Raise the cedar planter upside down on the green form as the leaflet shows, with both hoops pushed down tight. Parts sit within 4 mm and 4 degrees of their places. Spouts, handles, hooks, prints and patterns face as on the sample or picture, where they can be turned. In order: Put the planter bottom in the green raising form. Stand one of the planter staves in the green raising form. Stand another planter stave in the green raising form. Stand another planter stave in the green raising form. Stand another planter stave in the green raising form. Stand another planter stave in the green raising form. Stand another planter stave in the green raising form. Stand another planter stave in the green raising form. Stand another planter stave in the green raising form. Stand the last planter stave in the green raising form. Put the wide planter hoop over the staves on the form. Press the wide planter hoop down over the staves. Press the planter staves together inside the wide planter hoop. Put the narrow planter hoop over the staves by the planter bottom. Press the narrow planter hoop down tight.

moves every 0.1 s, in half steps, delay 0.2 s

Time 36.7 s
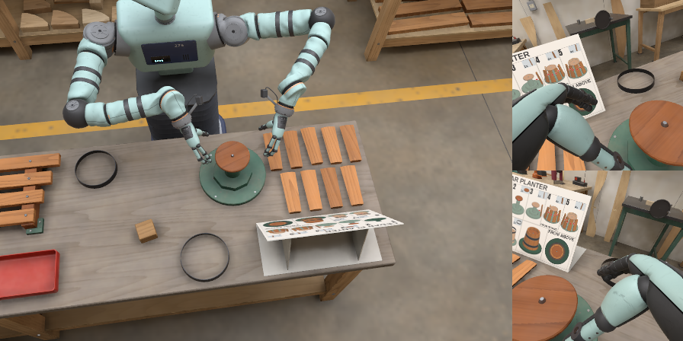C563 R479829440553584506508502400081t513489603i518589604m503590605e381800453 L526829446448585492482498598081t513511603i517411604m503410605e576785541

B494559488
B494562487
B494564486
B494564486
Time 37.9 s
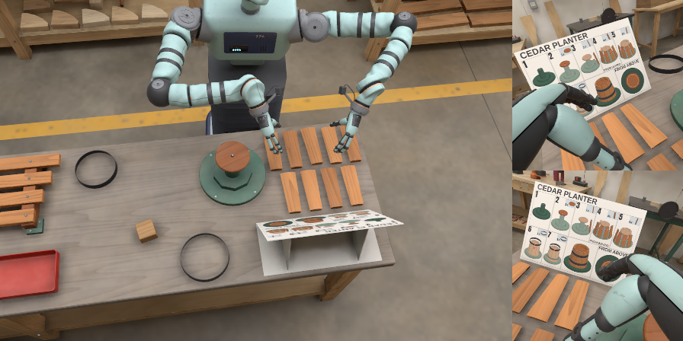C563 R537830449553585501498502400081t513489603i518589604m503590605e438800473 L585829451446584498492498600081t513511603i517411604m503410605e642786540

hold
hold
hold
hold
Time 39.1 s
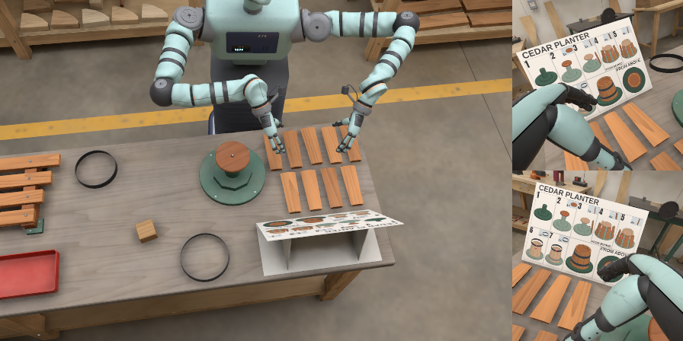C563 R537829449553585501498502400081t513489603i518589604m503590605e440800473 L584830451447585498495499600081t513510604i517413604m503411605e643786540

L467514509494526492500t500494500i500506500m500505500
L463516511492528491500t500495500m500505500
L461520512490530490500i500503500m500501500
L461522512490532490500t500494501i500503501m500503500
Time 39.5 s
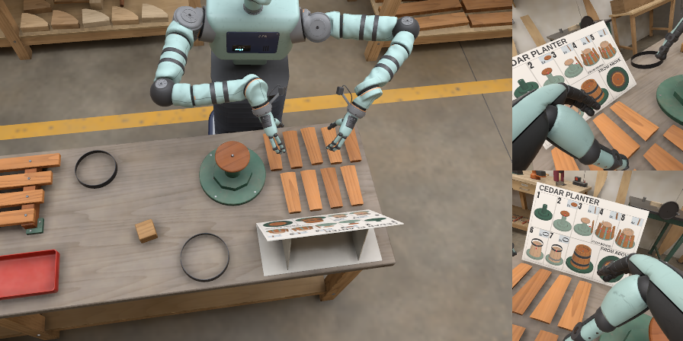C563 R537829449553585501498502400081t513489603i518589604m503590605e440800473 L577834453453588504515504599065t513500604i517423605m503421605e643790536

L461522512492534491500t499499500i501500500m500501500
L460520514492534491500
L459520513490532490500i500499500
L459520513492532488500
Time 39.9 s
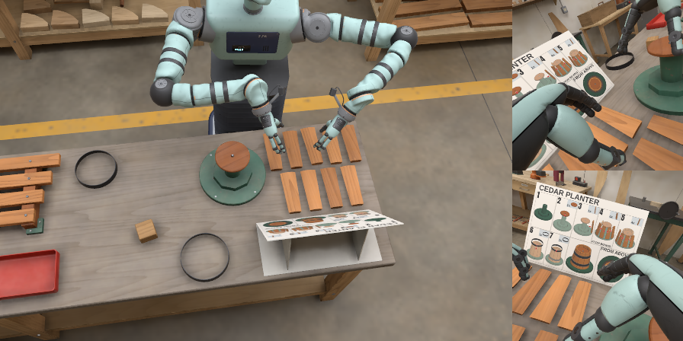C563 R537829449553585501498502400081t513489603i518589604m503590605e440800473 L569840456461592508540508591060t513497605i518424605m504423605e642796530

L460520514492532488500
L460520514490532490500
L459520513490532490500
L460520511490532490500
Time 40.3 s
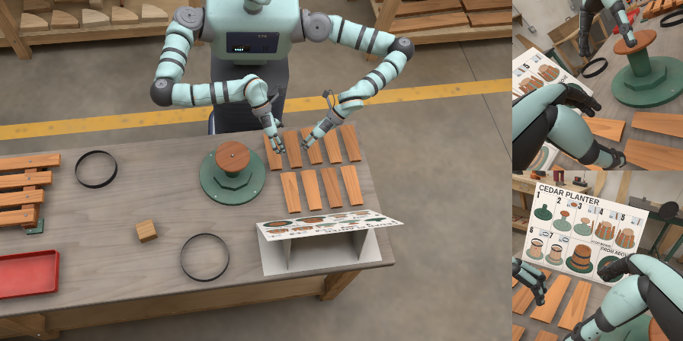C563 R537829449553585501498502400081t513489603i518589604m503590605e440800473 L561845459472595510562510578061t512498605i518424606m504423605e640803523

L461522512490532490500
L460522514492532491500
L459520515492534491500
L460520514490534490500
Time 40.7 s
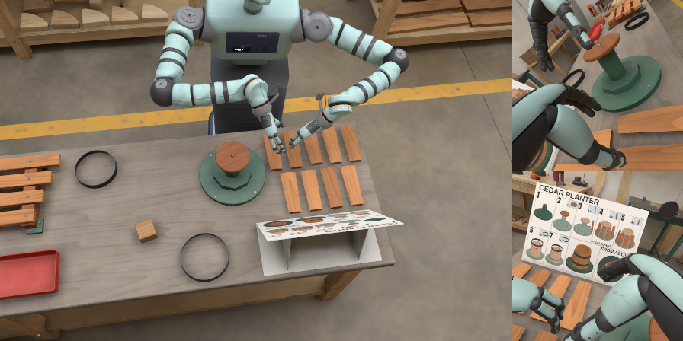C563 R537829449553585501498502400081t513489603i518589604m503590605e440800473 L553851461482598509580509560061t512498605i518424606m504423605e637809516

L460522514492532488500
L460522514492532488500
L460522514490532490500
L457526514490532490500
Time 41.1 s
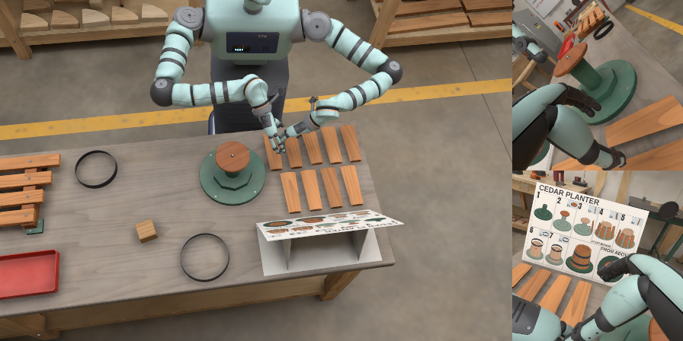C563 R537829449553585501498502400081t513489603i518589604m503590605e440800473 L545856464492600506593505537061t512498605i518424606m504423605e631815508

L456532516492530491500
L460538514495522493500
L470540511495512496500
L482524509
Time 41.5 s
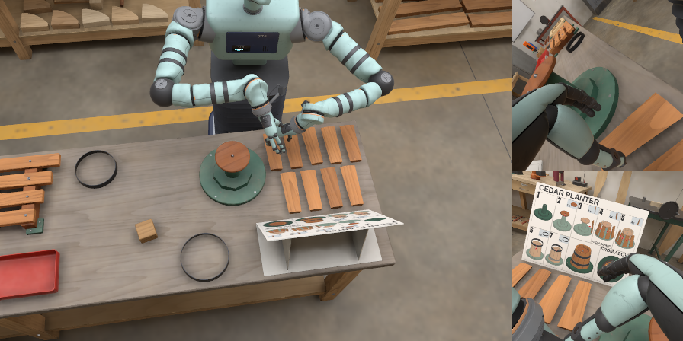C563 R537829449553585501498502400081t513489603i518589604m503590605e440800473 L536864467499600501599501516061t512498605i518424606m504423605e624821501

L493506505500500500500
hold
hold
L499496502
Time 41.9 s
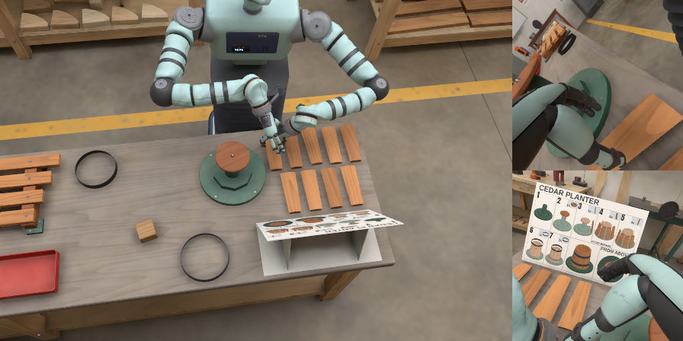C563 R537829449553585501498502400081t513489603i518589604m503590605e440800473 L534868467500600500599500514061t512498605i518424606m504423605e623823501

hold
hold
L500496500
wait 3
R499496502t500505501i500495501m500494500 L500518503
R498496499499500502500t500511501i500489501m500489500 L500538503
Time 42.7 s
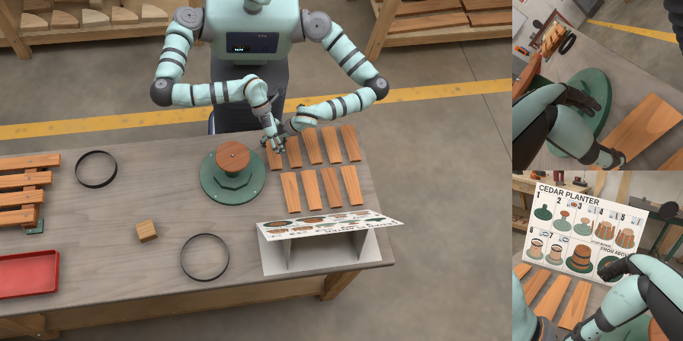C563 R537829449553585501498502400081t513489603i518589604m503590605e440800473 L534868467500600500599500514061t512498605i518424606m504423605e623823501

R498494499497500503500t500512501i500488500m500488500 L499546504
R498494499499500504500t500513500i500492499m500488500 L499546504
R498494496498500506500t500512500i500492499m500488500 L499538502
R499494494496500505500t500512500i500489500m500488500 L499526502t500498500i500502500m500503500
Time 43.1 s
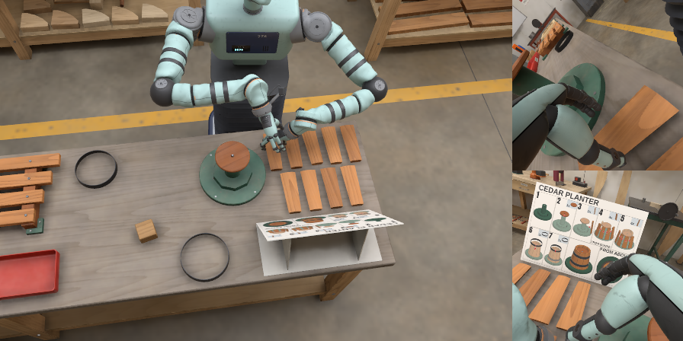C563 R537829449552586500498501400064t513501605i518576606m503578605e441799473 L535876467500600500599500514061t512498605i518424606m504423605e622829502

R499494494496500505500t500512500i500488500m500488500 L497512503t500495500i500504500m500505500
R497492495496500507500t500502500i500499500m500499500 L499502502m500505500
R498492493496500507500t500507499i500497499m500498499 Lt500495500i500504500m500505500
R498492493496500507500t500502500i500496500m500496500 Lt500496500i500504500m500505500
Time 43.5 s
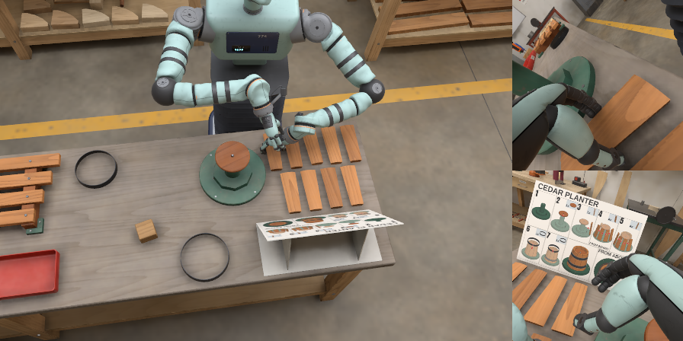C563 R537828447548588498498499400037t513514605i518564605m503564605e442797473 L534882467500600500599500514056t512495605i518426606m504427605e621832503

R499492494496498507500t500503500m500495500 Lt500496500i500504500m500505500
R499494494496498507500t500499500i500501500m500501500 Lt500501500i500504500m500499500
R498494493496500507500t500507499i500496500m500499500 Lt500497500i500501500m500501500
R498494493496500507500t500501500i500498500 Lt500494500
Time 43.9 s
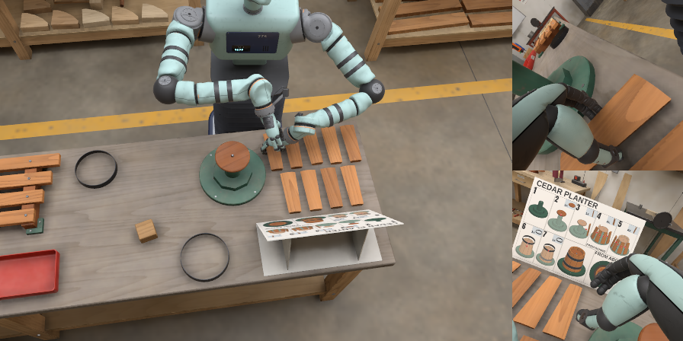C563 R537828445542590497499497400031t513517604i518561605m504561605e444795473 L535882467500600500599500514050t512493605i517430606m504431605e621832503

R499494492496500507500t500504500i500497500 Li500501500
R498494493496500507500t500498500i500501500 L497492503m500502500
R498494493496500507500i500501500 L499468502498500499500i500503500
R498492493495500506500t500498500 L498442499496500499500
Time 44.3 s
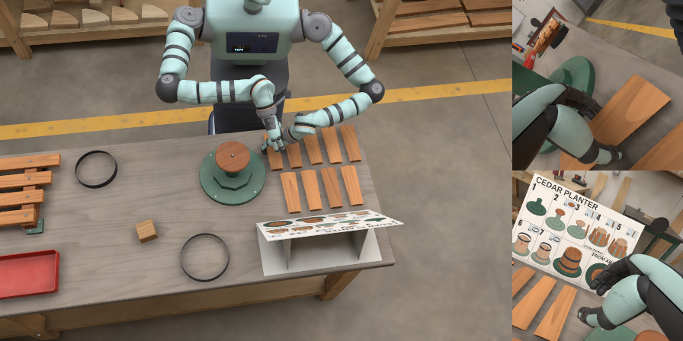C563 R537827443537593495499494400027t513520604i518560605m504560605e446793473 L535882467500600500599500514049t512492605i518430606m504430606e621831503

R499492494495500506500 L499432492483500499500
R499494494496500507500 L498432483471500497500
R498496493496500507500 L498446480467502496500
R498496493496500507500 L499462476465502495500
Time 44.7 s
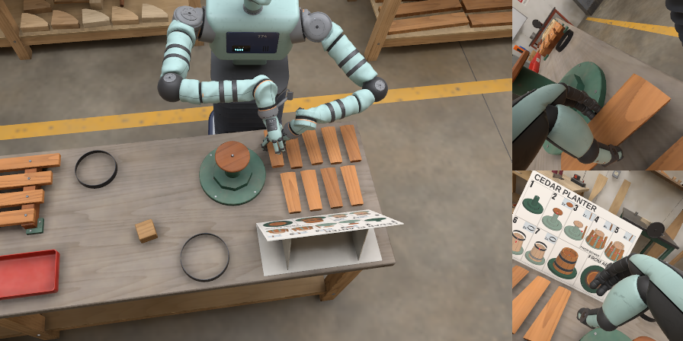C563 R537826441532594492500491400029t513519604i518561605m504560605e448791473 L535870465501600491599500514049t512492605i518430606m504430606e623824502

R498494493496500507500 L499474476465500495500
R498494493496498507500 L499482476464502496500
R499496494496498507500 L499486479464502496500
R499496494496500507500 L499486479464500496500
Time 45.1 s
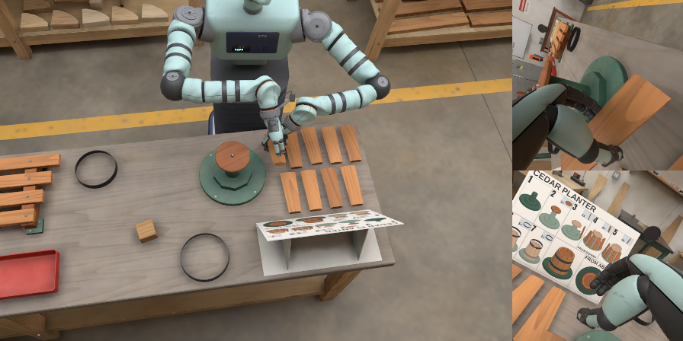C563 R536826438526596490501489401029t513519604i518561605m504560605e450790473 L535863459504594465599501513049t512492605i518430606m504430606e624824502

R498494493496500507500 L499490476465500495500
R498494493496500507500 L499492476465502495500
R498496493495500506500 L499492476464502496500
R498496493495500506500 L498492477463500495500
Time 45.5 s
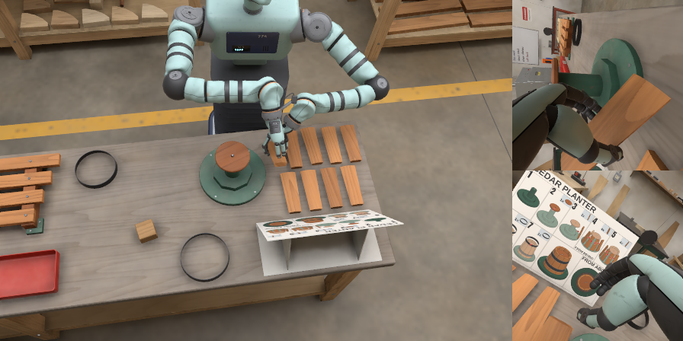C563 R536826436520597488502487401029t513519604i518561605m504560605e452789473 L535860452506581441599501512049t512492605i518430606m504430606e624829504

R498496493496500507500 L499492479463500495500
R498496493496500507500 L501492477465502495500
R498496493496500507500 L500492474465502495500
R498496493496498507500 L500494474464500496500
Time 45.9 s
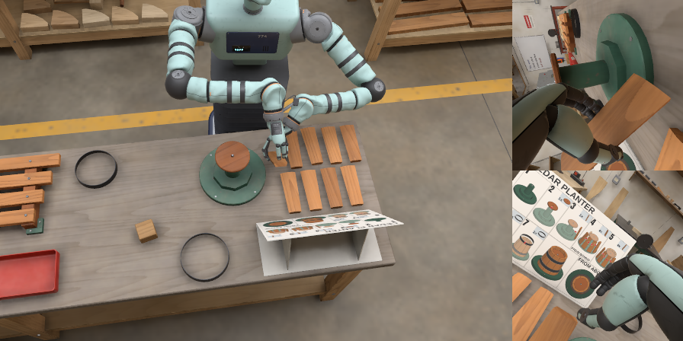C563 R536825434515598485503484401029t513519604i518561605m504560605e454788473 L535859446507562422599502510049t512492605i518430606m504430606e623836508

R498496493496498507500 L499494476464500496500
R498496493496500507500 L500494474463500495500
R499498494496500507500 L498492475463502495500
R499498494496500507500 L499492473464502496500
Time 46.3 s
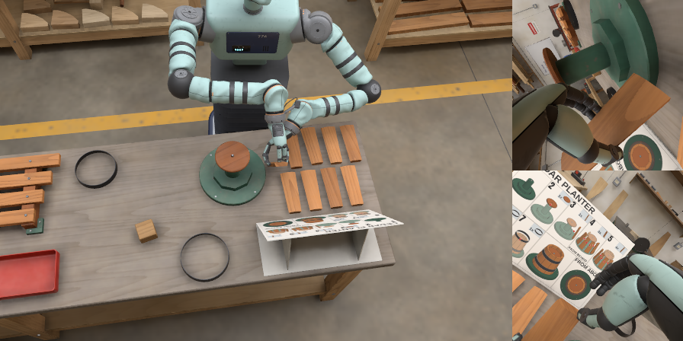C563 R536825432509598483505482402029t513519604i518561605m504560605e456788473 L536857439508538408600502509049t512492605i518430606m504430606e621844512

R498498496496500505500 L500494474464500496500
R498498496496500505500 L500494474464500494500t500496499i500503499m500503499
R497496497 L500492474465500495500t500496499i500503499m500504499
R497496497499500504500 L498494477468500497500t500499500i500502500m500502500
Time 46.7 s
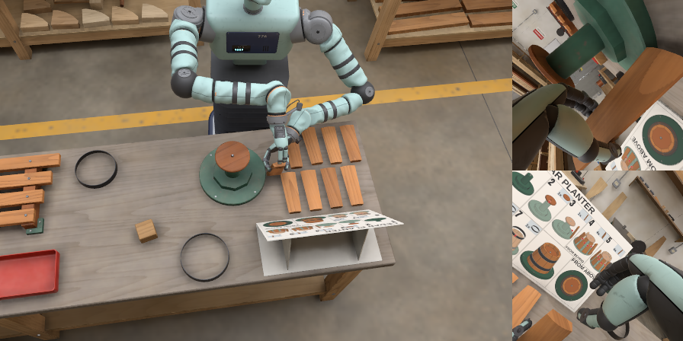C563 R536826430504598480506480402029t513519604i518561605m504560605e458787474 L536855433508512401600501508043t513488605i518432606m504432606e617853517

L499496489481500498500t500496500i500504500m500504500
Li500504500m500504500
L499496502t500496500i500504500m500505500
Lt500497500i500504500m500505500
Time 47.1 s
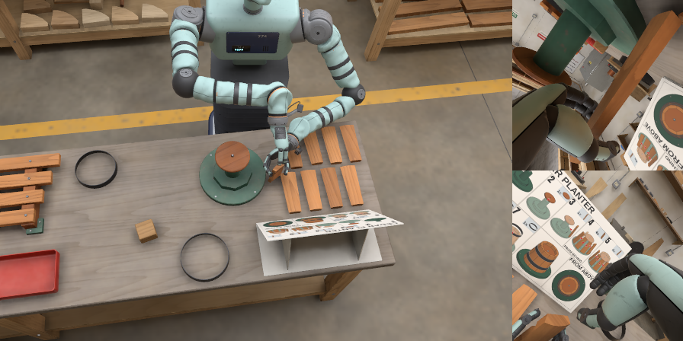C563 R536826429502598480506480402029t513519604i518561605m504560605e459787474 L536854428507494400600500507035t513484604i517436605m504436605e612859520

Lt500497500i500504500m500505500
Lt500497500i500504500m500505500
Lt500497500i500504500m500505500
Lt500497500i500504500m500505500
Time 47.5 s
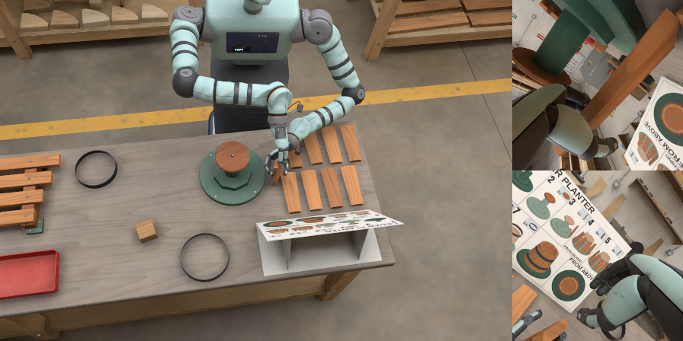C563 R536826429502598480506480402029t513519604i518561605m504560605e459787474 L536854428507494400600500507026t513480604i517441605m504442605e612859520

Lt500497500i500504500m500505500
Lt500497500i500504500m500505500
Lt500496500i500504500m500505500
Li500504500m500505500
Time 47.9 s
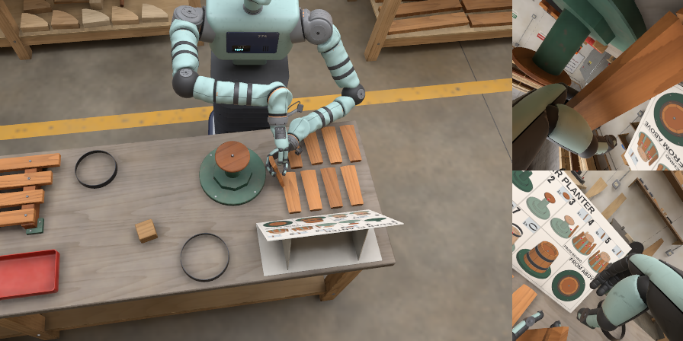C563 R536826429502598480506480402029t513519604i518561605m504560605e459787474 L536854428507494400600500507018t513477604i517446605m504448605e612859520

Lt500496500i500504500m500505500
Lt500496500i500504500m500505500
Lt500496500i500504500m500505500
Lt500496500i500505500
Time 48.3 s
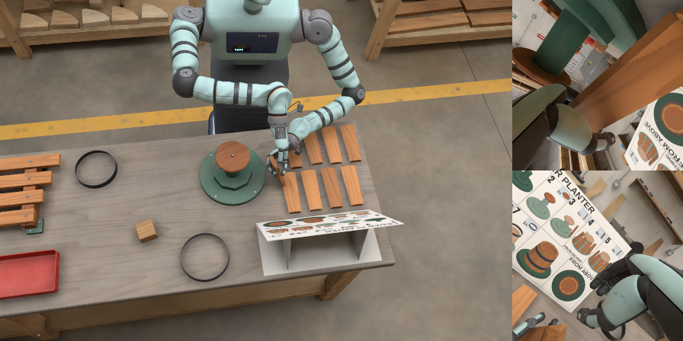C563 R536826429502598480506480402029t513519604i518561605m504560605e459787474 L536854428507494400600500507008t513473604i517451605m504454606e612859520

Lt499496500i500505500
R497496503500496500500 Lt499496500i500505500
R496496505500488500500 Lt500496500
R493496505497478500500 Lt500499499i500502499m500501499
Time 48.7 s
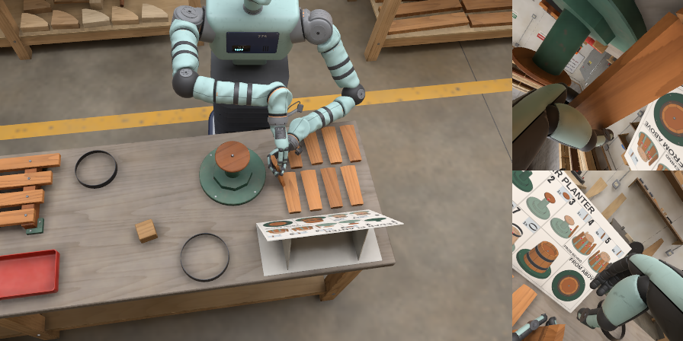C563 R536825429502598480507480402029t513519604i518561605m504560605e459787474 L536854428507494400600500507000t513469604i517456606m504458606e612859520

R492494504497470500500 Lt501496498i500504498m500502499
R493494505497466500500
R492496506497466500500 Li500502499
R492496506497464500500
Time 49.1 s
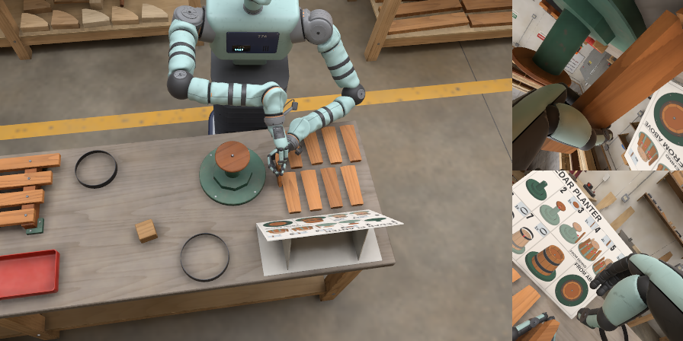C563 R535825430505598479525478405029t513519604i518561605m504560605e452790473 L536854428507494400600501507000t512469604i518458605m504459605e612859520

R493496505497464500500
R493498505497466500500
R493500505498466499500
R493502505498464499500
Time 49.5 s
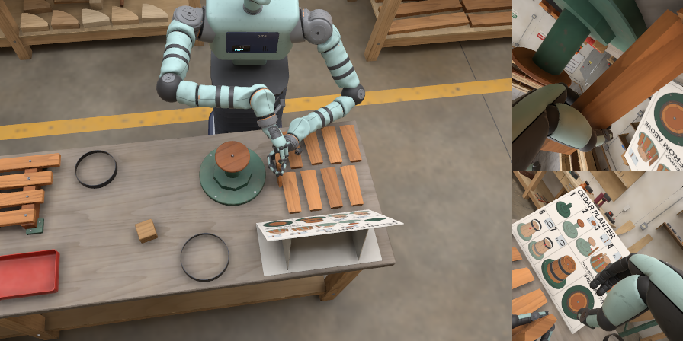C563 R534825431510597479549476416029t513519604i518561605m504560605e444794473 L536854428507494400600500507000t512469604i518458605m504460604e612859520

R492502504497464500500
R493502505497464500500
R493502505498466499500
R493502505498466499500
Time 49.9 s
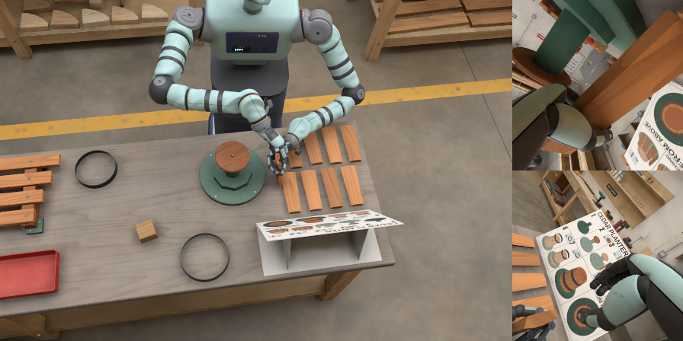C563 R533826431516597480570475433029t513519604i518561605m504560605e437798474 L536854428507494400600500507000t512469604i518458605m504460604e612859520

R493502505496464499500
R493506505496464499500
R493506505497464500500
R495508506497464500500
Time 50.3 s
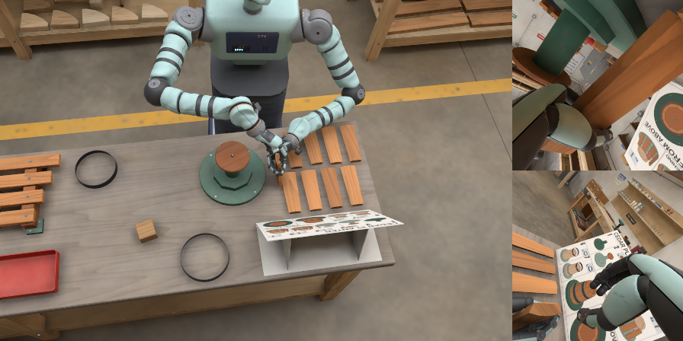C563 R532827432521596483585473455029t513519604i518561605m504560605e434802475 L536854428507494400600500507000t512469604i518458605m504460604e612859520

R495506506498466499500
R493508505498466499500
R495508503496464499500
R495510503496464499500
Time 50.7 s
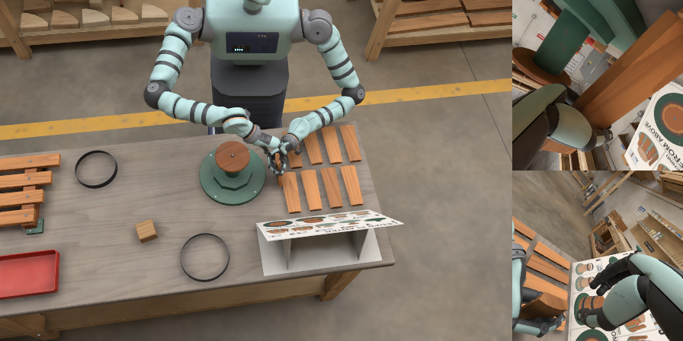C563 R531829433526596488594472479029t513519604i518561605m504560605e434808475 L536854428507494400600500507000t512469604i518458605m504460604e612859520

R493512505498464499500
R495512506498464499500
R496512505496466499500
R495512503497466497500
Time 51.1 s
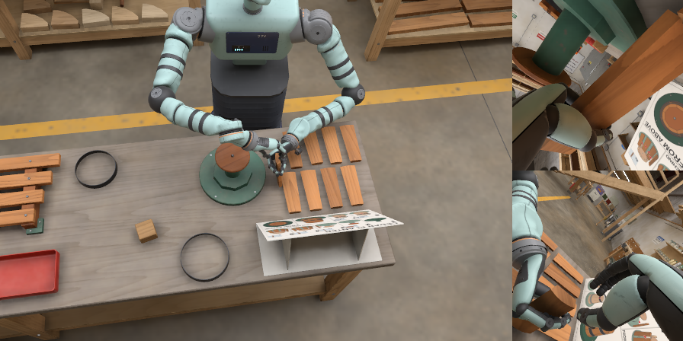C563 R530832434529595494595471506029t513519604i518561605m504560605e439813474 L536854428508494400600500507000t512469604i518458605m504460604e612859520

R493514505498464499500
R495512506497468500500
R496508505498474499500
R497506503498482499500
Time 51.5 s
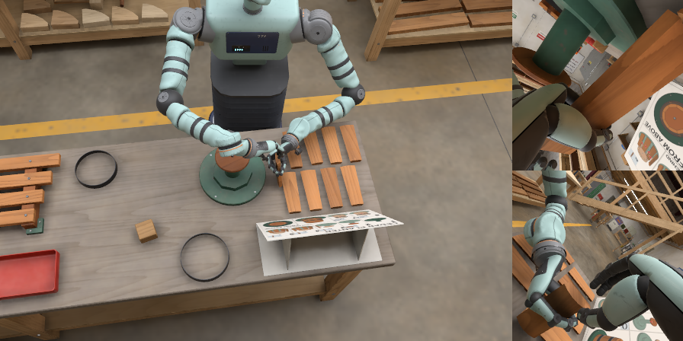C563 R529835434532595500590470532029t513519604i518561605m504560605e445815474 L536854428508494400600500508000t512469604i518458605m504460604e612859520

Lt502495499
R497498503500498500500
hold
hold
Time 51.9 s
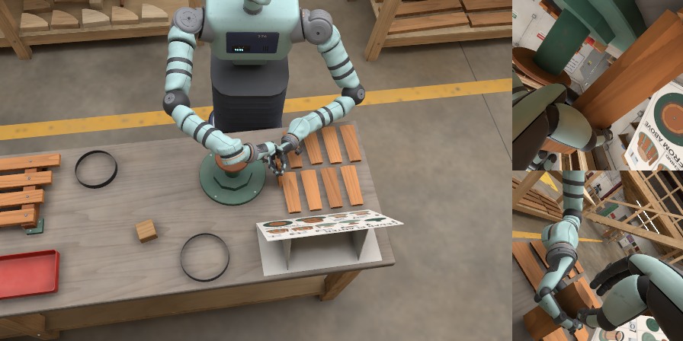C563 R529837434532595503585470542029t513519604i518561605m504560605e448816474 L536854428507494400600501507000t513469604i518458605m504460604e612859520

R503498505499510504500
R509498508499518507500
R512496510500526510500
R515498513501532511500e483484499
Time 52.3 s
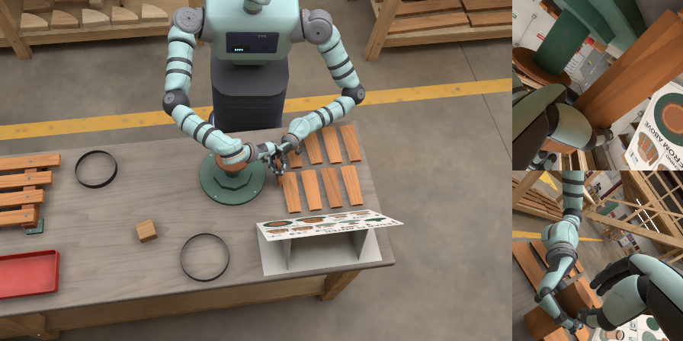C563 R529837435530595502588472538029t513519604i518561605m504560605e447815474 L536854428507494400600500507000t513469604i518458605m504460604e612859520

R515498513501532511500
R514500511500530510500
R512510507501522506500
R512520505500512503500
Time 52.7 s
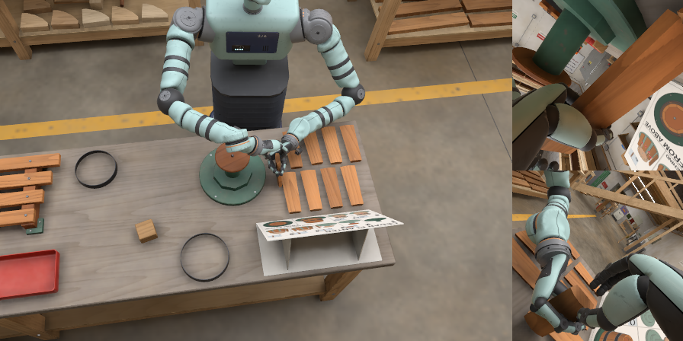C563 R533837437522598496596479517029t513519604i518561605m504560605e443812474 L536854428507494400600500507000t513469604i518458605m504460604e612859520

R509528502500504503500
R504528501
R502516501
hold
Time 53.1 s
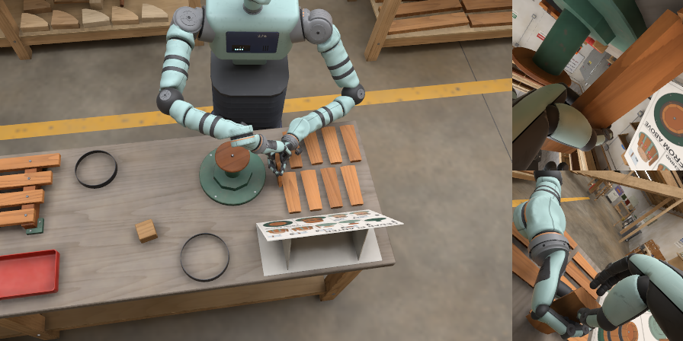C563 R535843437518598495598482509029t513519604i518561605m504560605e444814474 L536854428507494400600500507000t513469604i518458606m504460604e612859520

hold
Rt500502500i500497500m500497500
Rt500504500i500495500m500495500
Rm500495500
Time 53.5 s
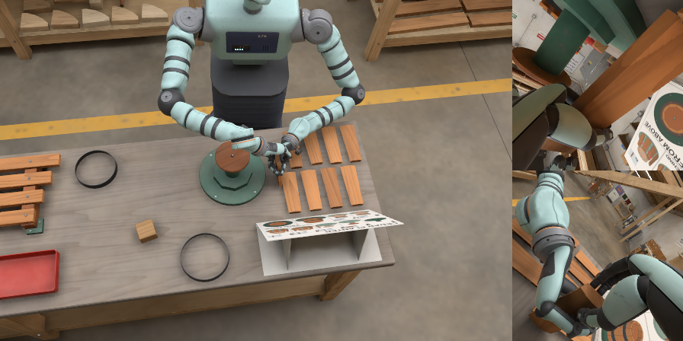C563 R535844437518598495598482509028t513519604i518560605m504560605e444814474 L536854428507494400600500507000t513469604i518458606m504460604e612859520

Rt500504500i500495500m500495500
Rt500503500i500495500m500495500
Rt500503500i500495500m500495500
Rt500503500i500495500m500495500
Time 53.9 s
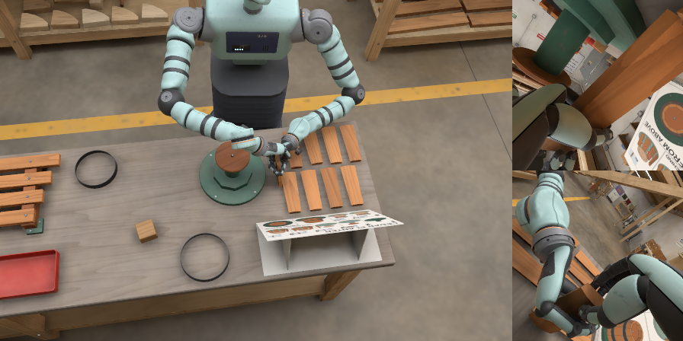C563 R535844437518598495598482509018t513523604i518554605m504553605e444814474 L536854428507494400600500507000t513469604i518458606m504460604e612859520

Rt500504500i500495500m500495500
Rt500499500i500495500m500499500
Rt500505499i500497499m500498499
Rt501512496i499494497m500497498
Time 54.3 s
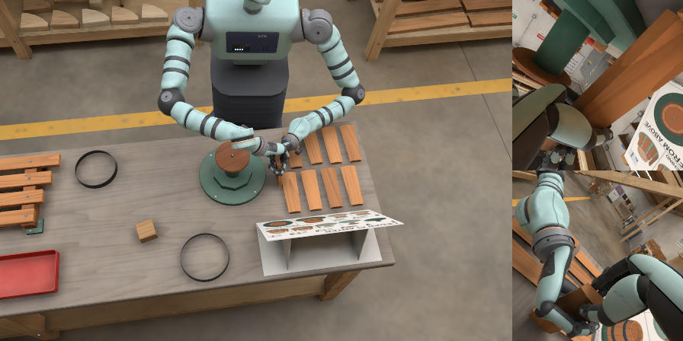C563 R535844437518598495598482509013t513523605i518549606m504549606e444814474 L536854428507494400600500507000t513469604i518458606m504460604e612859520

Rt502518494i499492496m500495497
hold
Rt501516495i500490496m500494498
hold
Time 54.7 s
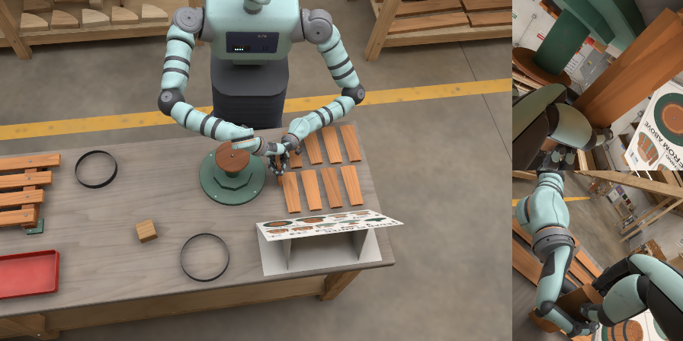C563 R535845437518598495598482509011t513526604i518549605m503549605e444815474 L536854428507494400600500507000t513469604i518458606m504460604e612859520

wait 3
Lt501497499
Lt500499500i500501500
Lt500501500i500499500m500499500
Lt500501500m500498500
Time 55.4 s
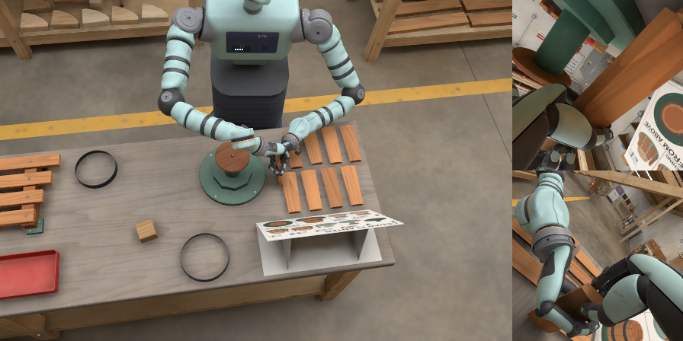C563 R535845437518598495598482509011t513525604i519549605m503549605e444814474 L536854428507494400600500507000t513469604i518458606m504460604e612859520

Lt500502500i500498501m500497500
Lt500503500i500497501m500497500
Lt500506500i500493500m500492500
Lt500511500i500486500m500486501
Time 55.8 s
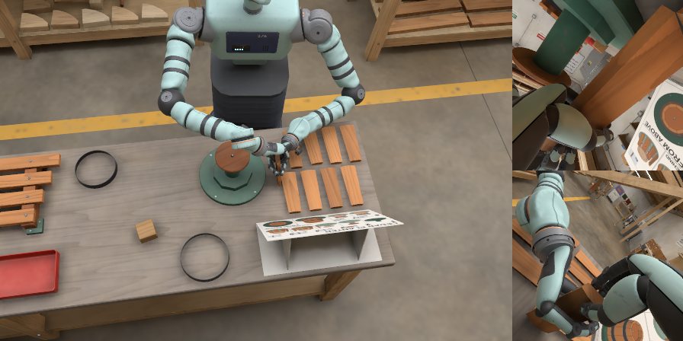C563 R535844437518598495598482509011t513525604i519549605m503549605e444814474 L536854428507494400600500507001t513471604i518456606m504458604e612859520

Lt500515500i500482499m500482501
Lt500518500i500481499m500481500
Lt500519500i500482499m500481500
Lt500514500i500486500m500485500
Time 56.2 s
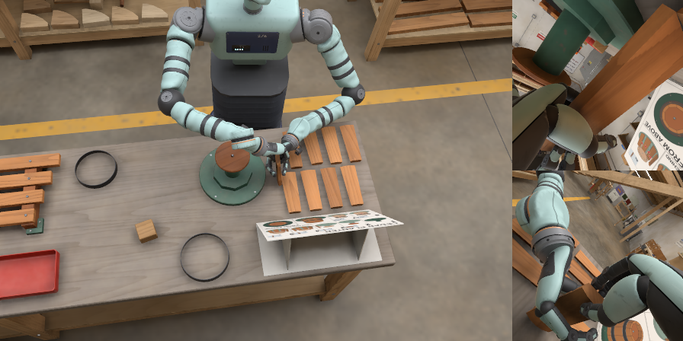C563 R535844437518598495598482509011t513525604i519549605m503549606e444814474 L536854428507494400600500507029t513483605i518441606m504442605e612859520

Lt500507500
Lt500501500
hold
hold
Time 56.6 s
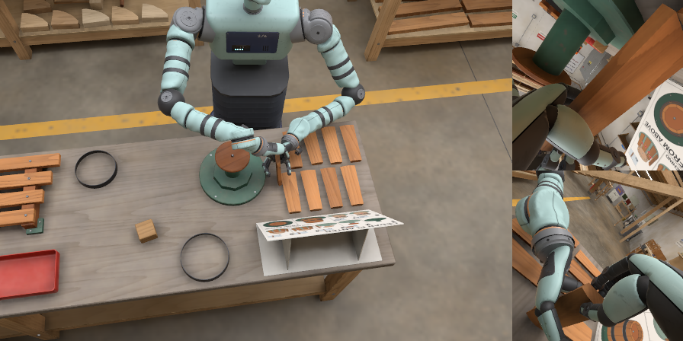C563 R535844437518598495598482509011t513525604i519549605m503549606e444814474 L536854428507494400600500507062t513499605i518424606m504424605e612859520

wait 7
Rm501493497
hold
hold
hold
hold
L497496526
L495494550
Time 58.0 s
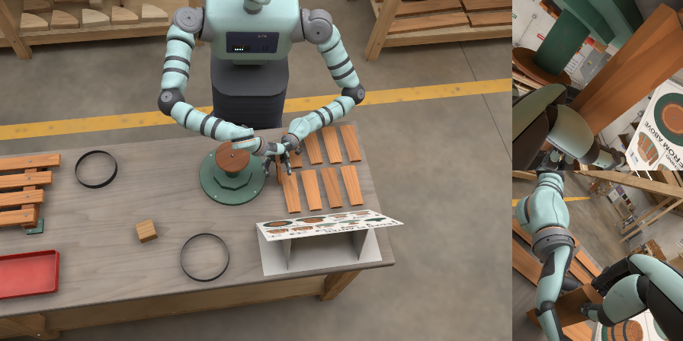C563 R535844437518598495598482509011t513525604i519549605m504549605e444814474 L536854428507494400600500507061t513498605i518424606m504424605e612859520

L495492563
R499492504 L492492566
R497472503 L492492560
R494452495 L495494547500500500500
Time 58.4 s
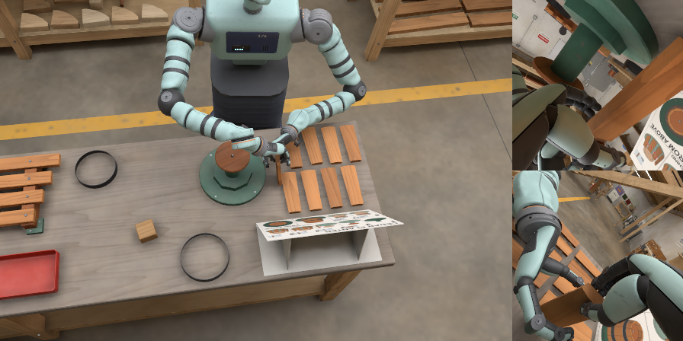C563 R535844437518598495598482509011t513525604i519549605m504549605e444814474 L535853441507494400600500507061t513498605i518424606m504424605e615861527

R476460470496500505500 L500496526507500501500
R455478442494498511500 L503498503519500502500
R443492427491496514500 L506500489526500503500
R438502421490496515500 L509498486529500503500
